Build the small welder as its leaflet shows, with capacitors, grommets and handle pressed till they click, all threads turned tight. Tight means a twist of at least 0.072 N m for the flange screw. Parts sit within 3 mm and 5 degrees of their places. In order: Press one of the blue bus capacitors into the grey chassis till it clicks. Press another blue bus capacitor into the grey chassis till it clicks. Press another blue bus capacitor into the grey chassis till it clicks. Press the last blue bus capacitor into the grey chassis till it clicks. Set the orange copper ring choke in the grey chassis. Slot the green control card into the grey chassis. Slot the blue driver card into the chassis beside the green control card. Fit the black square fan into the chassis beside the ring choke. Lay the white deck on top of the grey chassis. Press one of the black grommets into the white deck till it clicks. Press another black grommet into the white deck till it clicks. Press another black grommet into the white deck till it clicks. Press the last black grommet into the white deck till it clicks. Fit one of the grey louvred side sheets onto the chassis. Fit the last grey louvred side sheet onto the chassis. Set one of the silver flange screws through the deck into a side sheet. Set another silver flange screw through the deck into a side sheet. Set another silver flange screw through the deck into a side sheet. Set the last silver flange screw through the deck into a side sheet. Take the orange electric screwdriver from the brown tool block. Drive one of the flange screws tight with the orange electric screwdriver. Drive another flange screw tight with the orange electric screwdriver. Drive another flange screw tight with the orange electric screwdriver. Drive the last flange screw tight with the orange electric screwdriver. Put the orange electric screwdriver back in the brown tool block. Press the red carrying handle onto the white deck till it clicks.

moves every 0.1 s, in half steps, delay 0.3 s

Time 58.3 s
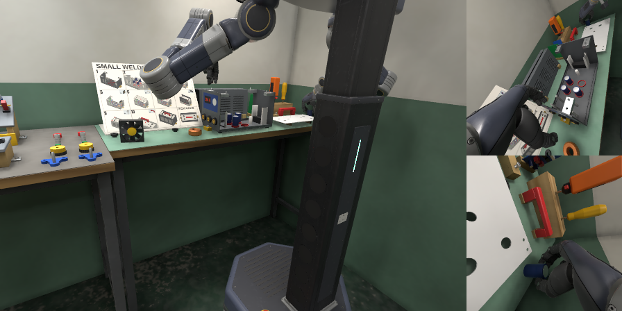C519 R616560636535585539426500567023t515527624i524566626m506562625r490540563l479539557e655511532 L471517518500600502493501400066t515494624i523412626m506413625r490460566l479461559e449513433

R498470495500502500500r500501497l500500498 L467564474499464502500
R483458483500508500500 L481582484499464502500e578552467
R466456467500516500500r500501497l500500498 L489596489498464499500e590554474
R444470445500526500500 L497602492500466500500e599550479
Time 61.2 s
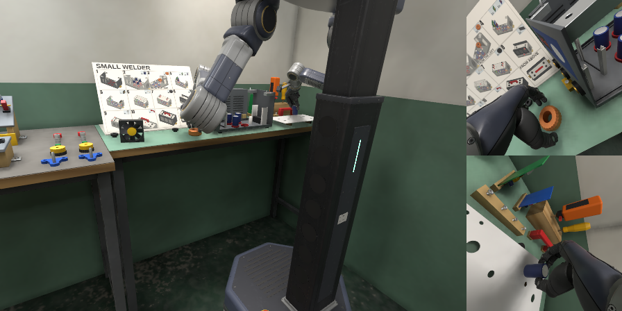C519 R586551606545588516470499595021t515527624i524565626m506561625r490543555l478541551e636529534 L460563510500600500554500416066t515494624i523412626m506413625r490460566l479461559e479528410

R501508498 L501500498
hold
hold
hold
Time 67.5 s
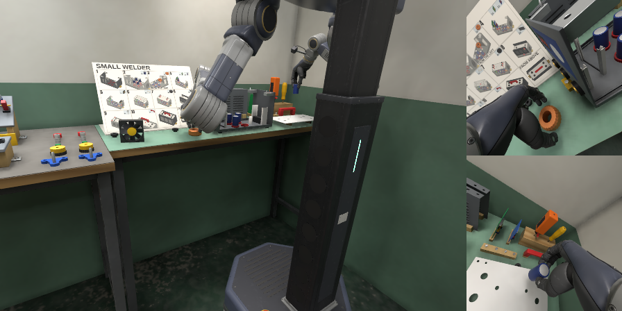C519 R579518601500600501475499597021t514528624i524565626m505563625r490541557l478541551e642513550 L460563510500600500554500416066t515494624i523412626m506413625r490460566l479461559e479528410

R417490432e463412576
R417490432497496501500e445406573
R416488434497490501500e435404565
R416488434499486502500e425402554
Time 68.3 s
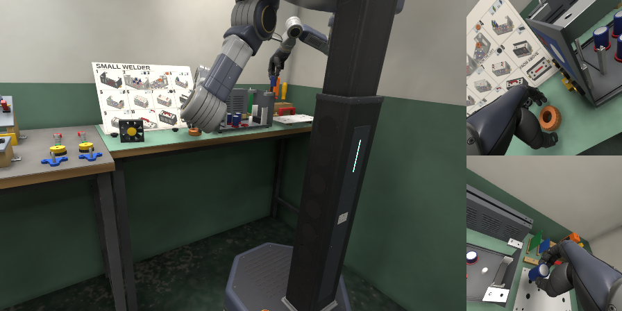C519 R542511572500600500469500595021t514528624i524565626m505563625r490543556l478542551e618475578 L460563510500600500554500416066t515494624i523412626m506413625r490460566l479461559e479528410

R423520439497484501500t504533486e397502504
R432544445499496502500
R452570459501512503500
R473586476502526501500
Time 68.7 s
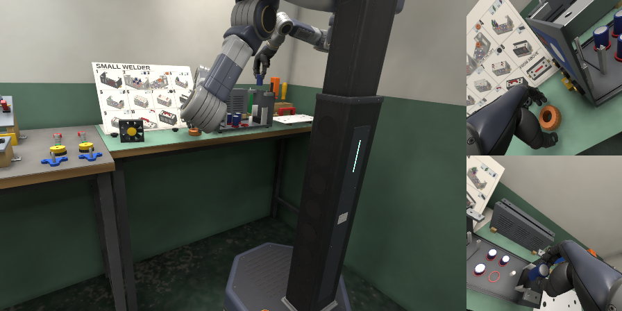C519 R523511558500600500452500588021t514528624i524565626m505563625r490543556l478542551e596469582 L460562509500600500554500416066t515494624i523412626m506413625r490460566l479461559e479527410

R491592490500534500500e448552485
R501592496499536502500e465550486
R503590499499536502500e472554484
R503584499500534500500e473556481
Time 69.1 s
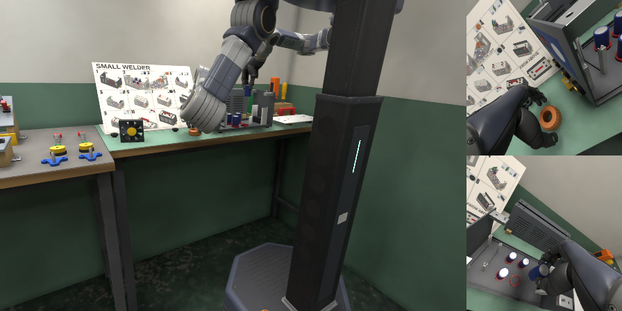C519 R514528550500600500463500593021t514529624i524565626m505563625r490543556l478542551e579478579 L460563509500600500554500416066t515494624i523412626m506413625r490460566l479461559e479528410

R503568499500526500500e481542484
R503550499500516500500
R503530499502508501500
R503516499
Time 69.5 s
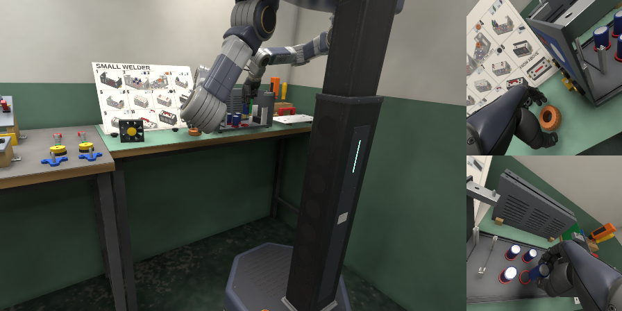C519 R514547550500600500489500599021t514529624i524565626m505563625r490543556l478542551e573489575 L460563509500600500554500416066t515494624i523412626m506413625r490460566l479461559e479528410

R503508499t503533486
hold
R502500501
hold
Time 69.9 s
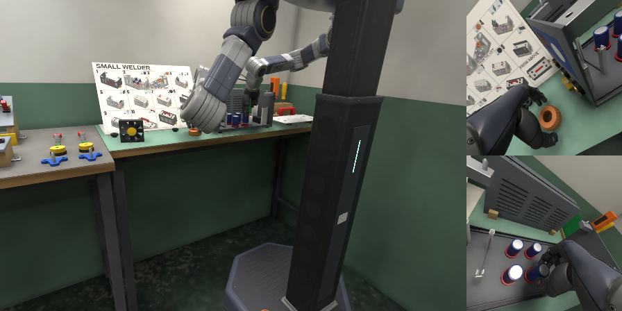C519 R514554550500600500495500600021t514529624i524565626m505563625r490543556l478542551e572492574 L460563509500600500554500416066t515494624i523412626m506413625r490460566l479461559e479528410

hold
hold
hold
R501498498
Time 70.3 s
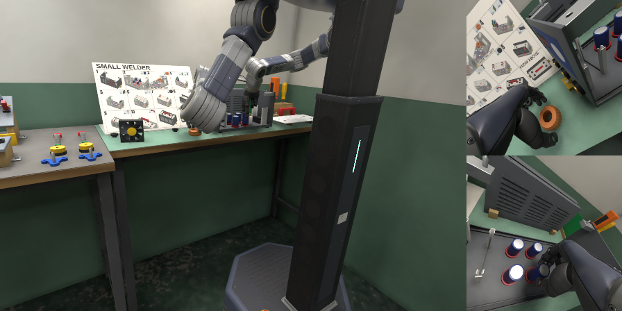C519 R514554550500600500494500600021t513529624i524565626m505563625r490543556l478542551e573492574 L460563509500600500554500416066t515494624i523412626m506413625r490460566l479461559e479528410

R499500497501500503500
R501502498
R503504499
R503504499
R503506499
R501506498
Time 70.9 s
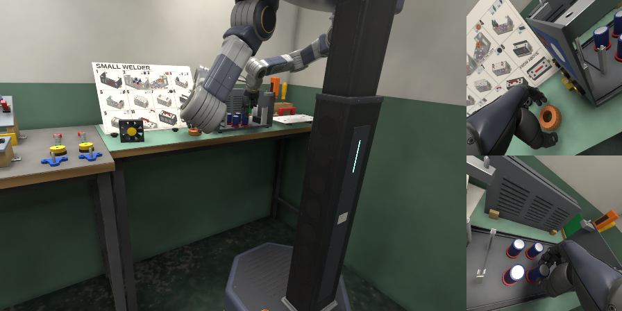C519 R513555550499600501494499600021t513529624i524565626m505563625r490543556l478542551e572493574 L460563509500600500554500416066t515494624i523412626m506413625r490460566l479461559e479528410

R503506499
R503508497
R505512498
R505516498
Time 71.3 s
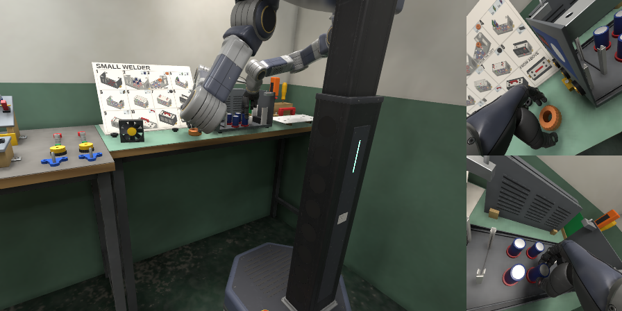C519 R513556550499600501495499600021t513529624i524565626m505563625r490543556l478542551e573493574 L460563509500600500554500416066t515494624i523412626m506413625r490460566l479461559e479528410

R505518498
R505520498
R505524498
R505528498t506534486i497481493
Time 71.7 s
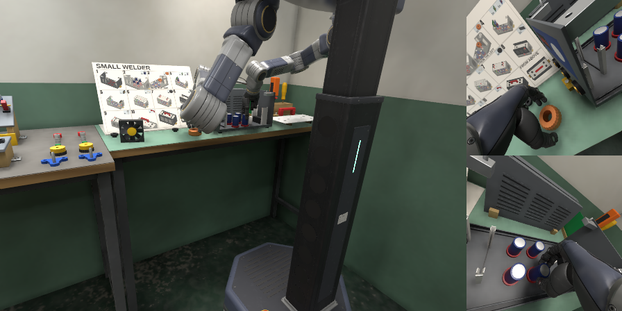C519 R514557550498600502495498600021t513528624i524565626m505563625r490543556l478542551e573494574 L460563509500600500554500416066t515494624i523412626m506413625r490460566l479461559e479528410

R507526499
R507530499
R507534499
hold
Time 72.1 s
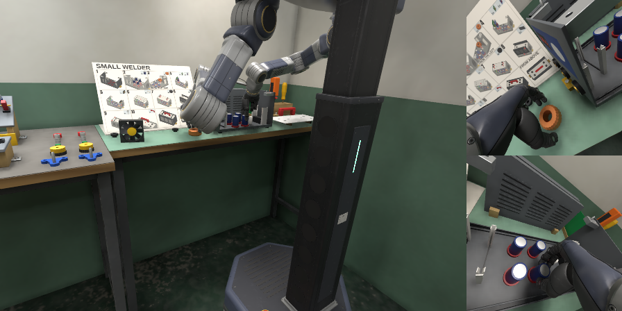C519 R513558551498600502495498600020t513528624i524564625m505562624r490543556l478542551e573495574 L460563509500600500554500416066t515494624i523412626m506413625r490460566l479461559e479528410

hold
hold
R503514497e496496500
R501504496t504526491i498486496m501490496e494494500
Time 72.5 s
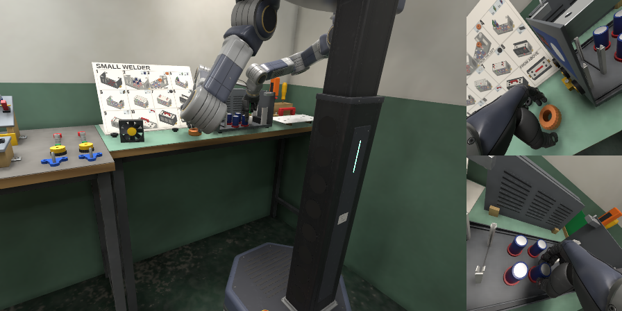C519 R514559551498600502495498600020t513528624i524564625m504562624r490543556l478542551e573495573 L460563509500600500554500416066t515494624i523412626m506413625r490460566l479461559e479528410

R501504498t501509498i499495499m500496499
R501504496t500499500i500501500m500500499
Rt500498500i500502500m500502500
Rt500497500i500503500m500503500
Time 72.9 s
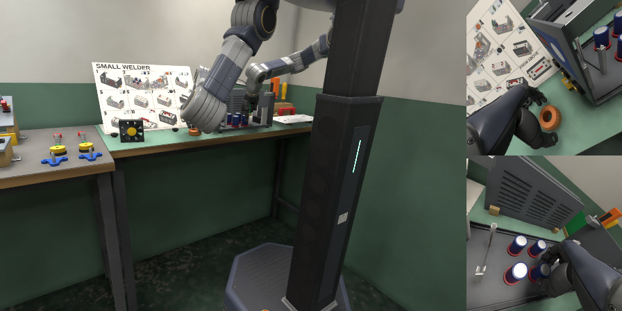C519 R514559551499600501495499600021t512528624i524565626m505562624r490543556l478542551e573494574 L460563510500600500554500416066t515494624i523412626m506413625r490460566l479461559e479528410

Rt500496500i499503500m500504500
Rt501495500i499505499m501507500r500500503l501498502
Rt502497500m501508501r500499504l500498505
Ri500502500m501504501r500498507l500499504
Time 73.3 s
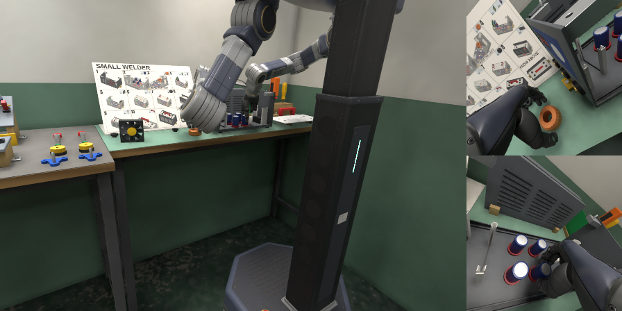C519 R513559550499600501495499600029t512524624i524569626m504567624r490543556l478542551e572495573 L460563509500600500554500416066t515494624i523412626m506413625r490460566l479461559e479528410

Rt502500500m501501501r500499504l500499503
Rr500501503
Rr500500502l500500502
Rr500500502l501500502
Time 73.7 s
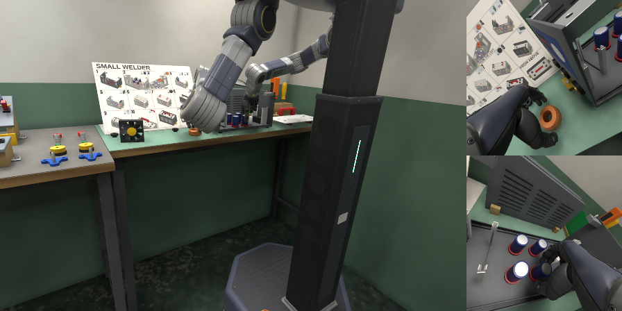C519 R513559550499600501494499600036t514522624i523572625m506572625r490541562l478540556e572495573 L460563509500600500554500416066t515494624i523412626m506413625r490460566l479461559e479528410

hold
Rr500500502l501500502
R502494501 L503502499
R502474501r500499501 L503514499e486492497
R503450499500498500500l500500501 L501524498t500494500i500503500m500504500e477482493
R503426499500488500500 L501518498t500493500i500504500m500505500e484486496
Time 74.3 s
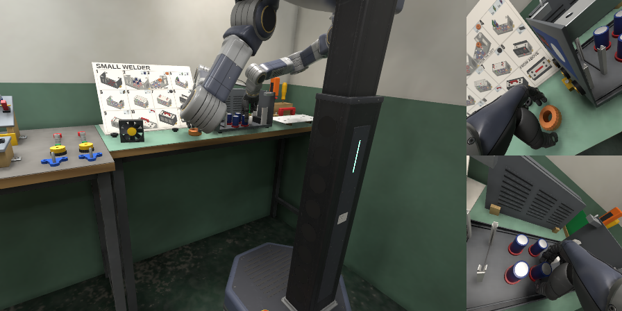C519 R513559550499600501494499600035t515522624i523572626m506572625r490541566l479539559e572494573 L460563509500600500554500416066t515494624i523412626m506413625r490460566l479461559e479528410

R502408501502474501500t500503500i500495500m500496500 Lt500493500i500504500m500505500
R503402503504466500500t500510500m500495500e525436523 Lt500495500i500504500m500505500
R505404509504464500500i500494500m500495500e536432523 Lt500496500i500504500m500505500
R508412523503464499500t500503500i500494500m500495500e555440520 Lt500496500i500505500m500505500
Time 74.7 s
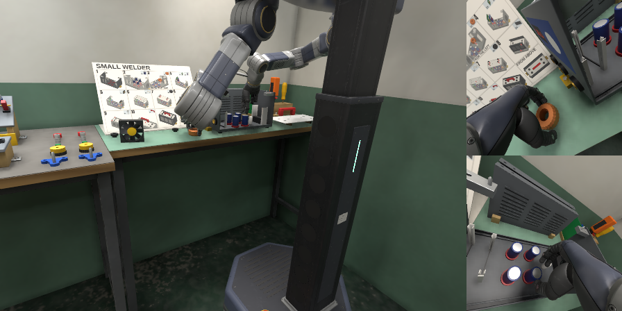C519 R513543550498600501484498599034t515522624i524571626m506571625r490540566l479539560e574486576 L460567509500600500554500416056t515488624i523416626m506417625r490460566l479461559e476525409

R512422539503462499500t500502500m500495500e581444519 Lt500496500i500505500m501500500
R517432559504462501500t500501500i500498500m500499500 Lt499501500i500501500m500499500
R522438574504464501500t501508498i500497498m500497498r500500498l500500498 Lt500495500i500502500m500503500r500500499
R523444582504464500500t501500500i500499500m500499500r500500501l501500500 Lt500488498i500505499m499508498r500500497l500500497
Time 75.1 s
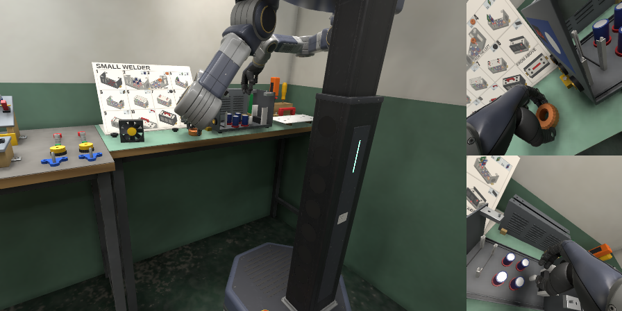C519 R515522557498600504454496589019t515530624i524563626m506564625r490540566l479539560e586472581 L460566509500600500554500416049t516485624i523420626m507420625r490460566l479461559e476525409

R523446587504462500500t500505499i500496499m500496499r500500499l500500499 Lt501483497i500508499m500510498
R523446587504462501500t501509498i499494499m500494499r500500497l500500498 Lr500500497l501500497
R523446587504462501500t499498501i500501501m500500501r500500501l500500501e581494476 Lt502483497i499509499m500510498r500500497l501499498
R523448587504462500500i500504501 Ll501499498
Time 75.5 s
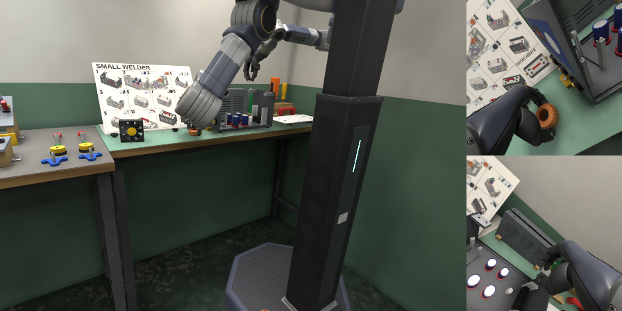C519 R519511574497600506434494575014t516533623i524561625m506562625r490540566l479539559e612468580 L460566509500600500554500416047t515483624i524421625m506421625r490460564l478460557e476525409

R521446586504462500500r500500502l500500502 L501496498r500500497l500500498
R522448584504462500500 L501482498r500500497l500500498e480484503
R524454581504462500500 L500462500e458468503
R520464575504462500500 L501440498t501483497m500509498r500499497l500499498e439456506
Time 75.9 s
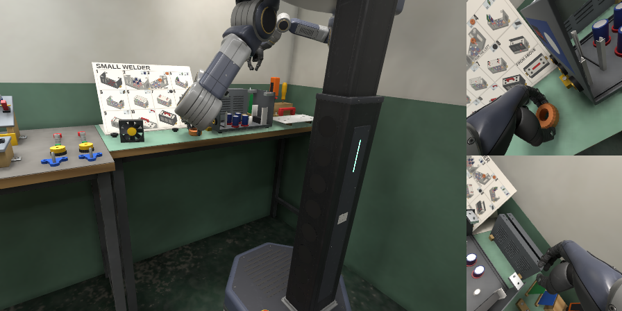C519 R524499593495600507415492553015t515532624i523562625m506562625r490540566l479539560e626468576 L460566509500600500554500416046t516483624i524421625m506422625r490460561l479460555e476526409

R518476568504462500500 L503420499e441460513
R516492556504462500500 L502406501e451472521
R515506549504462500500 L502400501r500499499l500499498e453478531
R512520539504462500500 L504398500e448474539
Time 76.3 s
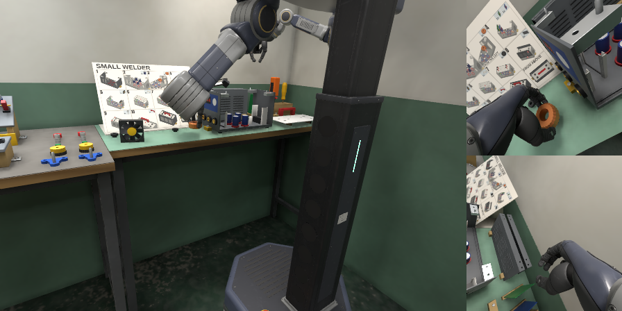C519 R528491611493599508404491526016t515531624i523563625m506562626r490540566l478539560e625470576 L460554509500600500554500416046t516483624i524421625m506422625r490459558l478459552e465518410

R511534532506462500500 L509398504e441466552
R508550523506462500500 L521404517500502500500r500499499e432460572
R506564513504462500500 L537414532500504500500e430456595
R504576506504462500500 L552434547500506500500e439454615
